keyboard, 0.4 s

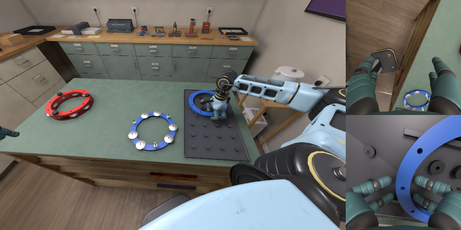R 222 485 416, 0 100 0, -14 0 99, 38, tips 19 -27 111, 19 27 112, -19 27 111, -19 -27 111. L -477 297 114, 0 100 0, -24 0 97, 112, tips 19 66 131, 19 -66 131, -19 -66 131, -19 66 131. Base. Head -26 49. Camera 496, 0 76 65, 100 0 0

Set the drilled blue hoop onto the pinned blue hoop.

R> a1 f1 x1 thumb 0 2 -1 index 0 -2 -1 middle 0 -2 -1 ring 0 2 -1
